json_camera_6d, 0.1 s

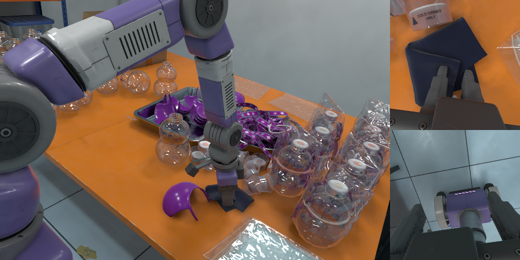R 11 358 101, -12 86 50, -62 34 -71, 94. L 89 187 795, 10 81 57, 4 57 -82, 24. Camera 1290, 12 -86 -50
{"right": {"position": [0.011, 0.358, 0.101], "rotation": [0.778, 0.394, -0.489, -0.617, 0.336, -0.712], "gripper": 0.094}, "left": {"position": [0.089, 0.187, 0.795], "rotation": [0.994, -0.110, -0.024, 0.043, 0.571, -0.820], "gripper": 0.024}}

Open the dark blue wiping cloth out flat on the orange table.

{"right": {"position": [0.011, 0.358, 0.101], "rotation": [0.778, 0.393, -0.489, -0.617, 0.336, -0.712], "gripper": 0.094}, "left": {"position": [0.089, 0.187, 0.796], "rotation": [0.994, -0.110, -0.024, 0.043, 0.570, -0.820], "gripper": 0.014}}
